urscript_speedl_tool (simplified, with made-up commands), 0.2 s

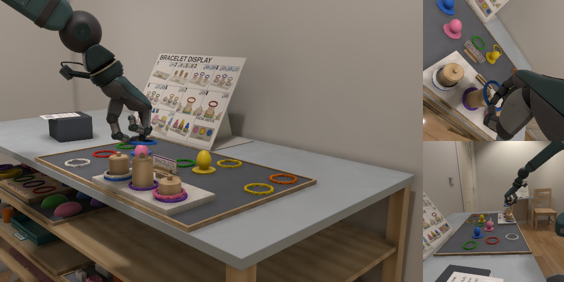R -160 218 894, 1 97 -24, 77 15 62, 0, tips 17 37 106, 19 54 108, 6 44 66. Base. Camera 1135, 0 23 97, 100 0 0

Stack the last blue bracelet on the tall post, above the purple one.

speedl(in_tool([0.001, 0.002, 0.005, 0.06, 0.04, 0.00]), a=5)
rq_move(255)
set_thumb([0.000, 0.000, 0.000])
set_index([0.000, 0.000, 0.000])
set_middle([0.000, 0.000, 0.000])
set_base([0.000, 0.000, 0.00])
